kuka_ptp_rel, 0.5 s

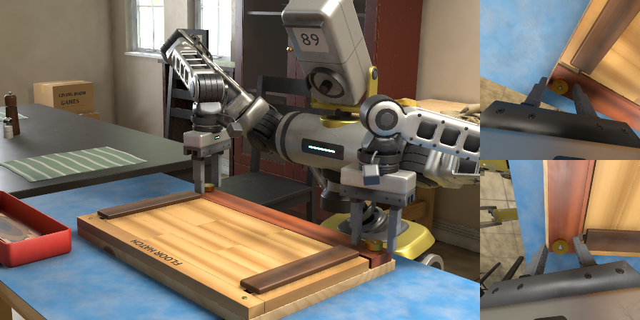R joints 145 34 -123 117 -49 76 142, 341 -129 913, 0 0 -100, 98 21 0, 50. L joints 121 69 -98 111 -72 105 -124, 372 314 914, 0 0 -100, 21 -98 0, 50. Torso joints 224. Base. Camera 1230 859 1287, -69 -69 -23, -71 71 1

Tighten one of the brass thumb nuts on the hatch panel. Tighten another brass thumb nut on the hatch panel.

R: PTP_REL {A1 6.28, A2 1.02, A3 4.91, A4 -5.37, A5 7.43, A6 10.56, A7 -2.01}
R: GRIP(80.2)
L: PTP_REL {A1 9.55, A2 -2.56, A3 1.00, A4 -5.60, A5 6.74, A6 8.80, A7 -0.25}
L: GRIP(80.4)
